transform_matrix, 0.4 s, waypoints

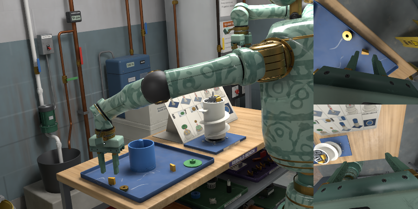R 426 -331 317, 0 0 -100, 0 -100 0, 110. L 549 433 60, 1 0 -100, 95 32 1, 39. Base. Camera -400 1300 613, 62 -75 -25, -78 -62 -8
right matrix: 1.000 0.000 -0.002 0.426 0.000 -1.000 0.000 -0.331 -0.002 0.000 -1.000 0.317; gripper: 0.110
left matrix: -0.325 0.946 0.008 0.549 0.946 0.325 -0.004 0.433 -0.006 0.006 -1.000 0.060; gripper: 0.039
base: 0.000 0.000 0.000

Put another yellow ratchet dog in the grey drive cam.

right matrix: 1.000 0.000 -0.001 0.426 0.000 -1.000 0.000 -0.331 -0.001 0.000 -1.000 0.317
left matrix: -0.327 0.945 0.008 0.550 0.945 0.327 -0.002 0.432 -0.004 0.007 -1.000 0.029
